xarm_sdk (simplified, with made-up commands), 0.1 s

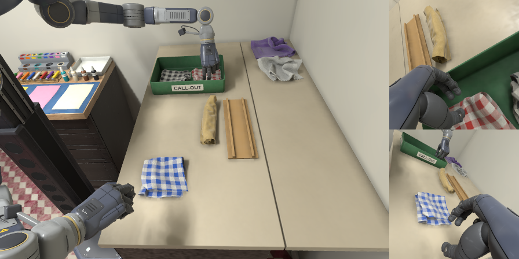R 377 -359 123, 11 34 -93, 52 78 35, 38, tips 15 20 124, 24 73 126, 7 73 125, -10 40 66, -21 39 60. L 578 317 64, -3 24 -97, -13 96 24, 22, tips 15 -28 124, 24 -66 125, 6 -66 125, -10 -41 65, -22 -39 60. Base. Camera 602 -631 641, -8 71 -70, 100 4 -7
right.set_servo_cartesian([377.4, -359.0, 122.7, 159.5, -5.1, 147.9])
right.set_gripper_position(335)
right.move_thumb(14.7, 20.5, 124.3)
right.move_index(23.9, 73.4, 125.7)
right.move_middle(6.5, 73.3, 125.2)
right.move_ring(-10.3, 40.1, 65.9)
right.move_little(-21.2, 38.9, 59.5)
left.set_servo_cartesian([577.6, 317.1, 64.0, 166.1, 0.2, -172.4])
left.set_gripper_position(199)
left.move_thumb(15.0, -28.1, 124.2)
left.move_index(24.0, -65.6, 125.2)
left.move_middle(6.2, -65.6, 125.2)
left.move_ring(-9.9, -40.5, 65.5)
left.move_little(-21.5, -38.8, 59.7)
base.move(0.0, 0.0, 0.0)

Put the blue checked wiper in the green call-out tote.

right.set_servo_cartesian([377.4, -358.9, 122.7, 159.5, -5.1, 147.9])
right.set_gripper_position(337)
right.move_thumb(14.9, 20.3, 124.3)
right.move_middle(6.5, 73.8, 125.2)
right.move_ring(-10.3, 40.2, 65.9)
right.move_little(-20.9, 38.8, 59.6)
left.set_servo_cartesian([577.0, 315.8, 69.3, 166.6, 0.1, -172.4])
left.set_gripper_position(197)
left.move_thumb(15.1, -27.4, 124.2)
left.move_index(24.0, -65.2, 125.6)
left.move_middle(6.1, -65.5, 125.4)
left.move_ring(-9.9, -40.6, 65.6)
left.move_little(-20.9, -38.9, 59.1)
